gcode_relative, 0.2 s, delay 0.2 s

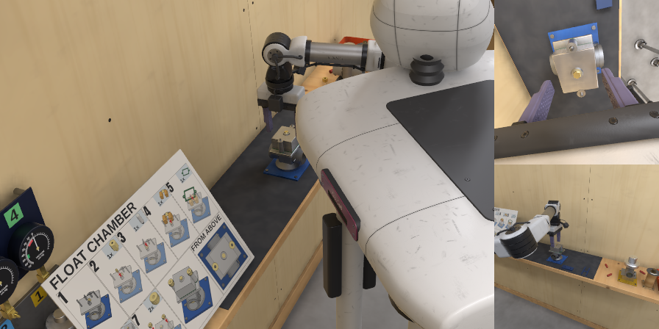R 693 102 122, 0 -1 -100, -64 -77 0, 70. Base. Camera -643 448 1004, 80 -14 -58, -25 -96 -10

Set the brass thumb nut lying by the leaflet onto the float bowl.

G91 G1 X-24.0 Y43.2 Z-2.7 A-1.2 B-3.0 C18.4 S33.7
